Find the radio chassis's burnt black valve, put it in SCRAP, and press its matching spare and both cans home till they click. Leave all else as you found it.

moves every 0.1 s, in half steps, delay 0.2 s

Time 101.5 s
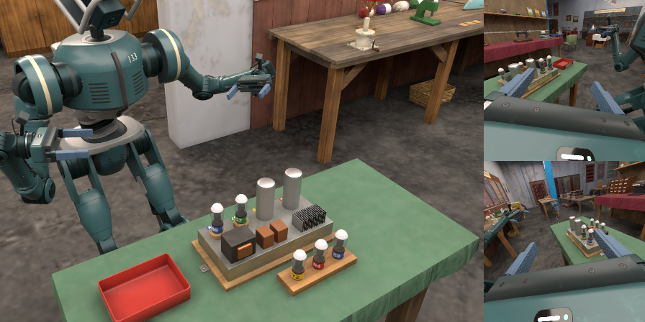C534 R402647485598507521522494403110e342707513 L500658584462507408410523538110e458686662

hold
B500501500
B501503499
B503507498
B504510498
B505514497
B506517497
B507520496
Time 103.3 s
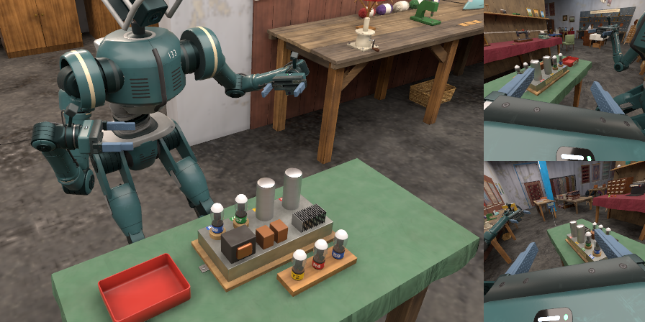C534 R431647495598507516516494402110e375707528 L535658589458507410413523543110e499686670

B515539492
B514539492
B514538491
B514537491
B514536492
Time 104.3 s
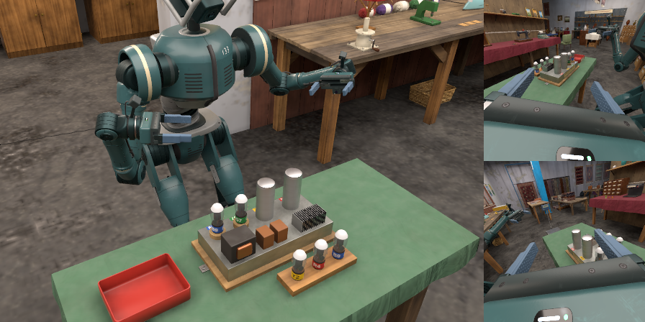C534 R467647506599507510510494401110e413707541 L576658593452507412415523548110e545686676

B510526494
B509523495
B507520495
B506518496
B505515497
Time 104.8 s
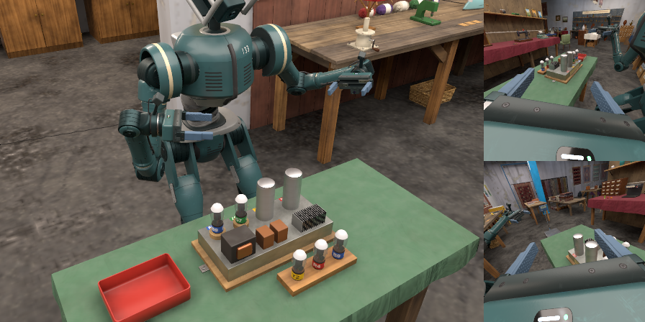C534 R480647509599507508508494400110e426707546 L591658594450507414416523550110e561686677

B505511498
B503508498
B502505499
hold
hold
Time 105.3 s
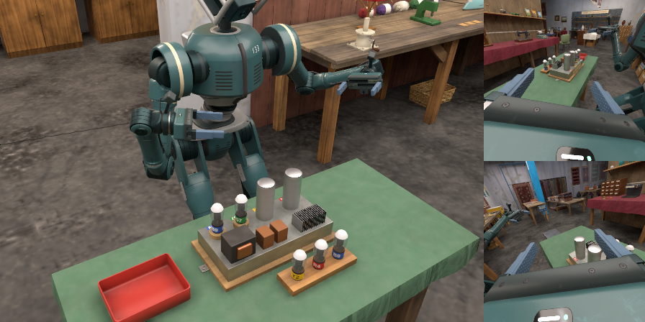C534 R486648510600507507507494400110e431707547 L598658594449507414417523551110e568686678

hold
hold
hold
R493506490502508507460 L483502480504494501465
R484512481506516512460 L464504458512488501500
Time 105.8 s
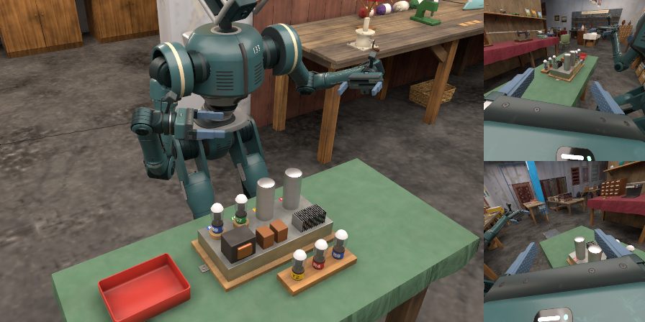C534 R486647510600507507507494400110e431707547 L598658594449507414417523551110e568686678

R478518473508520516460 L449504442516484502500
R474520468510524520460 L440508430520482503500
R471520466510526523464 L436508425520480503500
R469522464509528522500 L439508424520478503500
R471522466509528522500 L458508416522476501500
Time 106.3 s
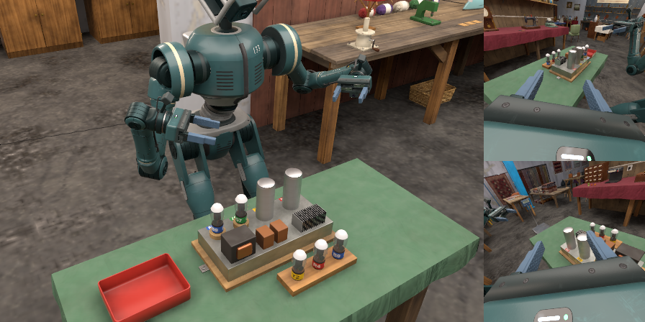C534 R480652503597523489488502401073e423705545 L584660578462520409410514540075e565685681

R471522466510528523500e453482490 L478508409522478501500
R471520466509526522500e442476491 L488508406520480503500
R471520468508524519500e449476492 L485506409516482502500
R478516476506518515500 L486504432512488501500e598400449
R486510485504512511500 L487502458507492500500e564418461
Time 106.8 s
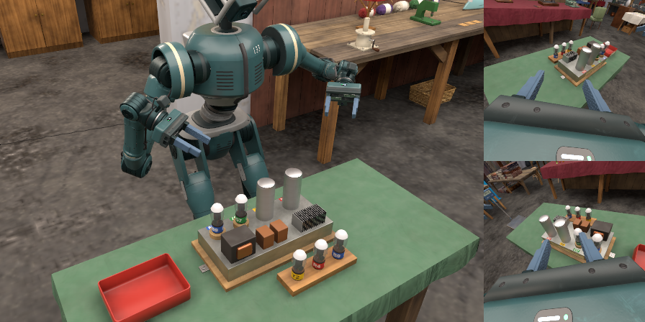C534 R472658494584544469463505407055e410700543 L577662553479536409403506524075e592666675

R490506490504510508500 L488502469504494501500e544440465
R490506490502508507500 L489502472504494501500e533466462
R490508490502508507500 L490502473504494501500e523496460
R490508490504508505500 L488502473504494501500e512534454
R485508486506512509500e478486493 L476504465507492500500
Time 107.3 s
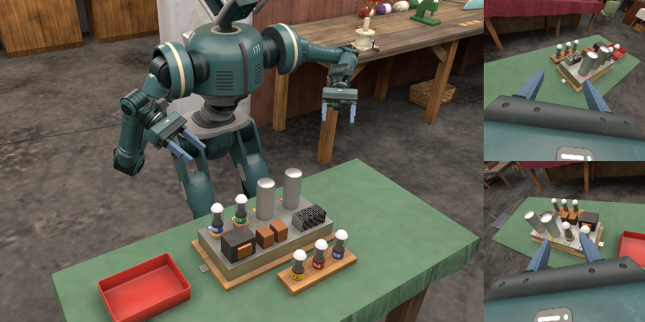C534 R469661490577552462454505412055e407697541 L573662544485541410402504519075e604653664

R477514478508520516500e456470489 L456506449512490501500
R472518474508524519500e448462489 L434504441514488501500
R470520473508524519500 L421504446514486501500
R472516477507520518500 L413504460516484502500
R480512483505514514500e477474488 L407506478519482502500
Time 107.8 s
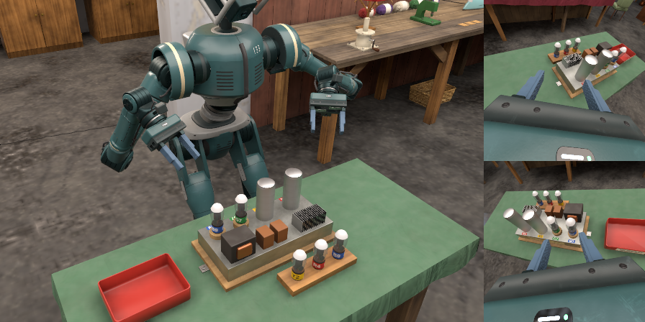C534 R462665484561565454438503422055e397690539 L559664530493550413400501509075e601676630

R488506489504510508500e476476495 L406506485522480501500e445502344
R494504495e478480499 L415506477523478502500e453464352
R497502498502502501500e483486502 L424508461523476502500e459434364
L429508444523478502500e457422378
L432510434520480503500e452418397
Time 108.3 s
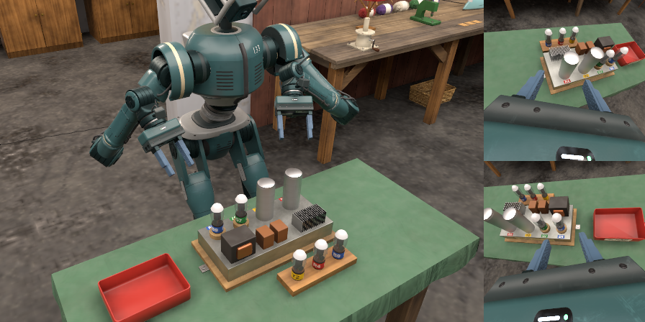C534 R459667482552571452432500427055e391684537 L535666522508565425401499488075e588672588

L436514429519482502500e452418414
L440518430513488502500e453420432
L445522434509492502500e458430449
L453524442506496502500e460448463
L467518460e473474480
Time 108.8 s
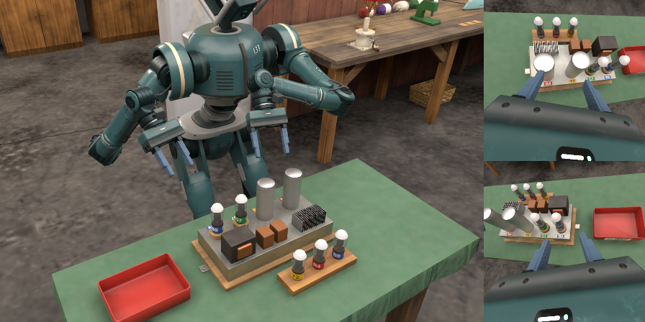C534 R459667481552571452432500427055e391684537 L518670503518576437404501473075e574650565

L482512477e484494491
L491508488
L495504494
hold
hold
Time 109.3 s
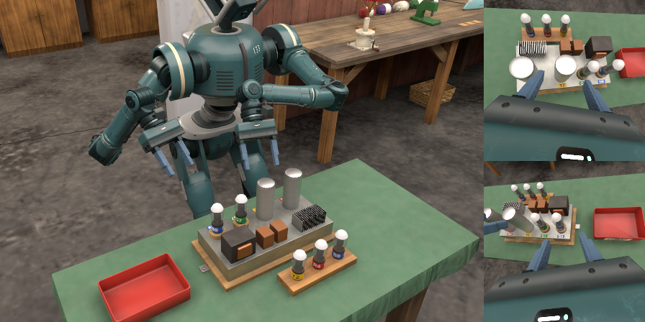C534 R459667481552571452432500427055e391684537 L513673497518577438404500473075e570647562

hold
L506522482499500502500
L510546463
L515558454499498502500
L513560452
L511554458
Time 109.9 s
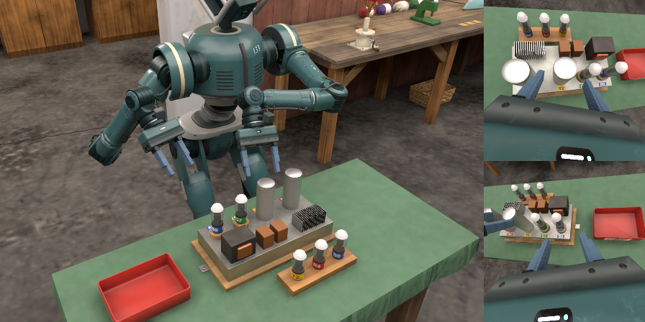C534 R459667481552571452432500427055e391684537 L515679491517577438404499473075e569651563

L508542466
L504522481
hold
L500500500
L500500500500500500465
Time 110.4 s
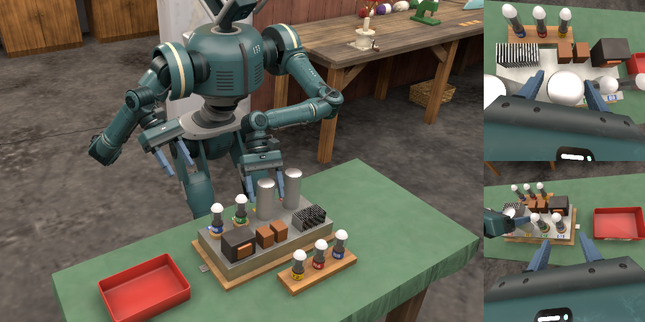C534 R459667481552571452432500427055e391684537 L517690483517576438404499472075e567654563

hold
hold
L500500500
hold
hold
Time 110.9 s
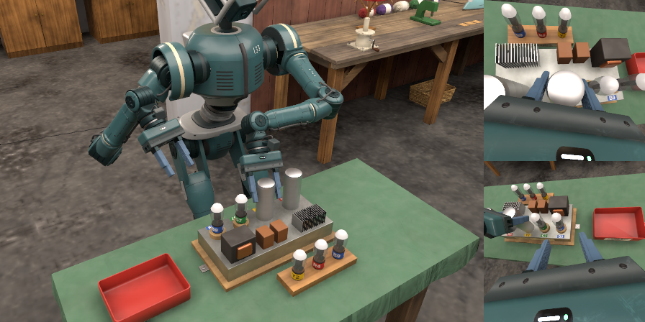C534 R459667482552571452432500427055e391684537 L517690483517576438404499472051e567654563

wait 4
L498500499
hold
hold
R500500500 L498486499
L498470499
L499446502
L502430501
L501412498
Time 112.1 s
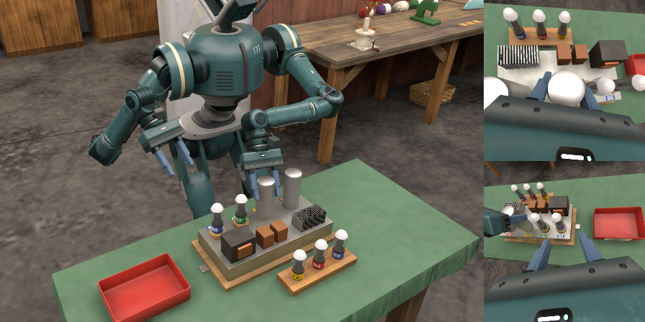C534 R459667482552571452432500427055e391684537 L517686483517576438404499472050e567651562

L501402498
L500414500
L500438500
L501466498
hold
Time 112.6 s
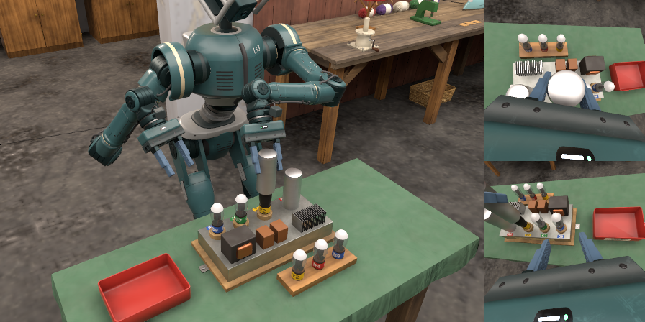C534 R459667482552571452432500427055e391684537 L517663483517576438404499472050e566639559

L500500500
hold
hold
hold
R525506506500504500500 L514482508
R554512511500508500500 L532466517
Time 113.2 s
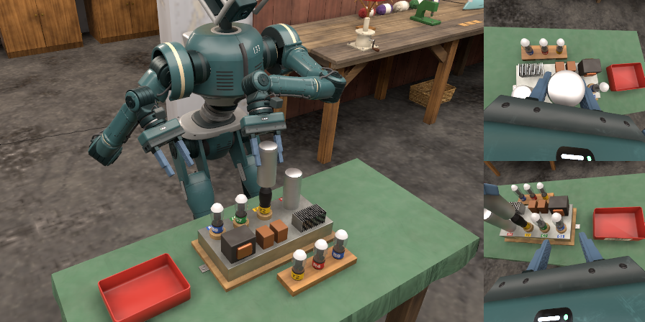C534 R459667482552571452432500427055e391684537 L517660483517576438404499472050e566639559

R577516510500510500500 L560472533
R591520508498512499500e542494447 L584490545
R598520513498514499500e568506443 L594500551
R598520523501512498500e574502441 L593502552
R594520535501510498500e566490442 L592502554
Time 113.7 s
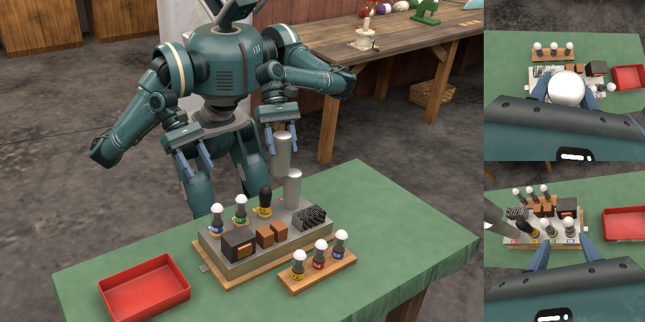C534 R478671484547571447425500433055e400683525 L532655491517576437404499472050e582638568

R588524543501510498500e565482446 L593502552
R582528544500508500500e563482452 L593502552503500500500
R573530540500504500500e559482462 L590500550
R555526526e540484473 L574500541
R535518514e523484480 L553500530
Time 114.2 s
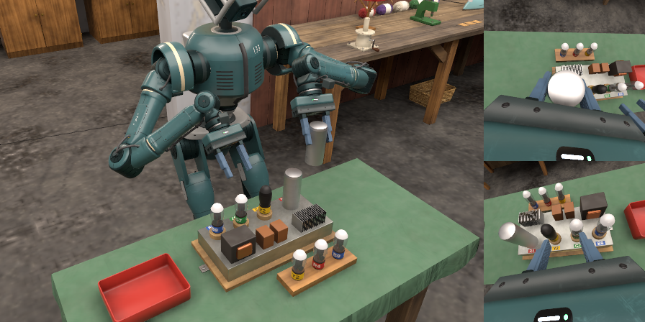C534 R502678494542571443419499441055e419679512 L557655506517576438404499472050e601642589

R518510506e508484486 L526500515
R509504502e502488491 L509500504
Re501494496
hold
hold
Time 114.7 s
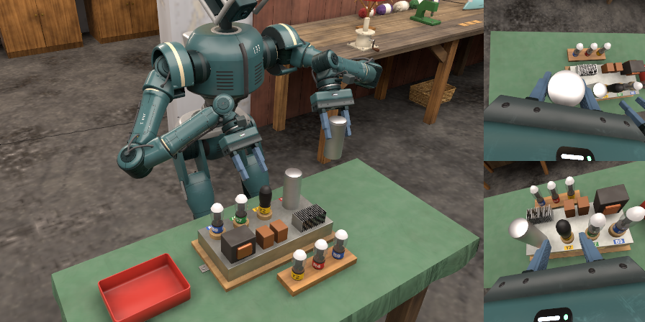C534 R509681497542570443419500441055e422675508 L567655511517577438404499472050e605642596

hold
R509514492e495490496
R518528479502500501500e494484491
R524540468e498492496
R526546465502500501500
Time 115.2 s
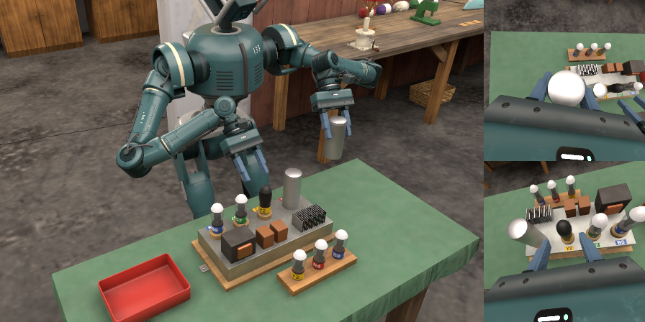C534 R511684495541571443419500441055e421674507 L567655511517577438404499472050e605642596

R526544465502500501500
R524540468
R520534473
R516526479
R508514489
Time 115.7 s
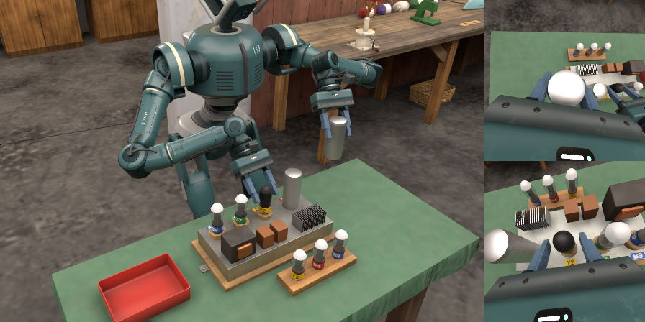C534 R517696486540572444419499441055e423676508 L567655511517577438404499472050e605642596

R502504497
R500500500
R500500500500500500470
hold
hold
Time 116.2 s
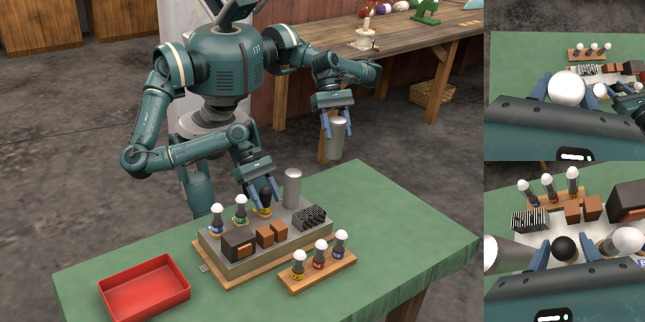C534 R519698484541572444419499441053e424676508 L567655511517577438404499472050e605642596

hold
hold
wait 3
R500486500
R500468500
R500442500
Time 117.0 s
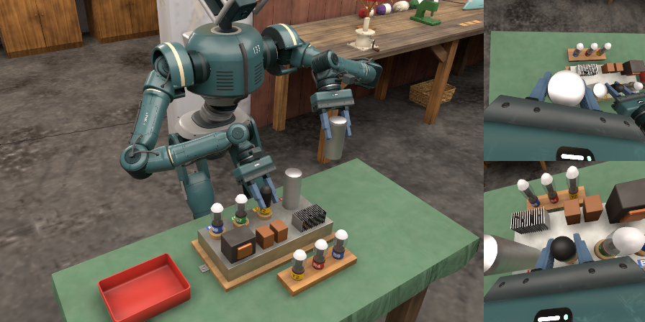C534 R519698484541572444419499441035e424676508 L567655511517577438404499472050e605642596

R499424502
R499416502
R496406499
R478412489502502501500
R456430472503506502500
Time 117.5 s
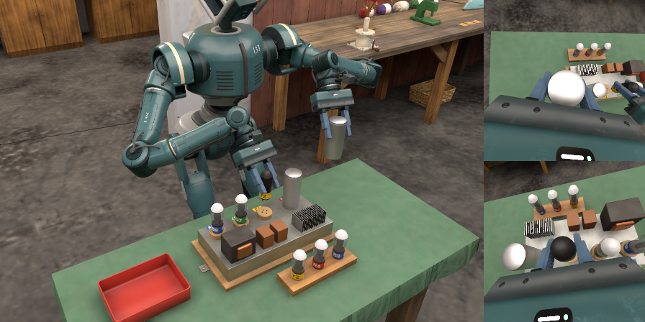C534 R519679484541572444419500441035e429669503 L567655511517577438404499472050e605642596

R435462454506510502500
R418490443508514503500
R413500440509514504500
R413502440508514503500
R413502440508514503500
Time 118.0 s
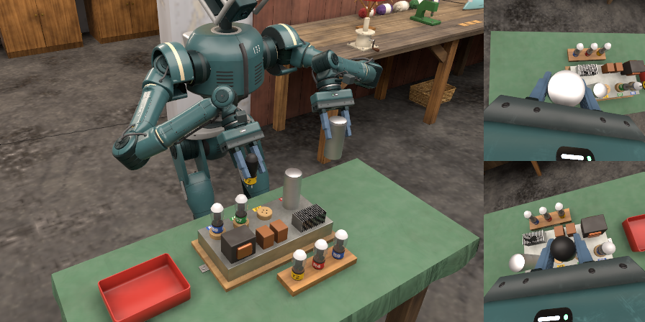C534 R502667473534576444415501448035e416661502 L567655511517577438404499472050e605642596

R412502441508514503500
R413504440510514503500
R413508440510514503500
R414516441509516504500
R416526442509518504500
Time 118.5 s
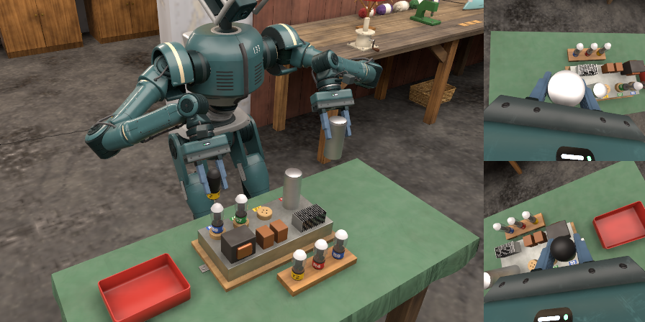C534 R478668456525581447408503460035e399655508 L567655511517577438404499472050e605642596

R421540446512520504500
R423552450512520504500
R428562453514522505500
R432568457514524505500
R440570460512522504500
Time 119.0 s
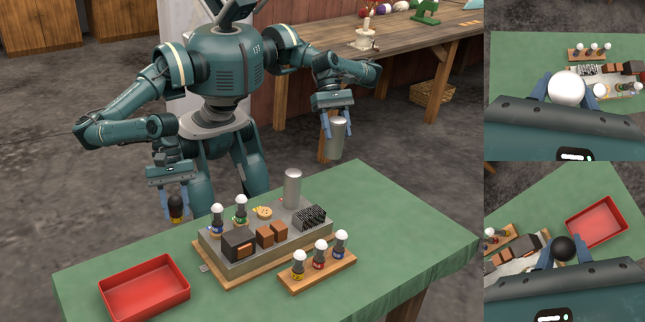C534 R456678441513587453403502477035e393654512 L567655511517577438404499472050e605642596

R446566465512518504500
R461548476509514504500
R476528485505510504500
R489512492502506501500
R495506496
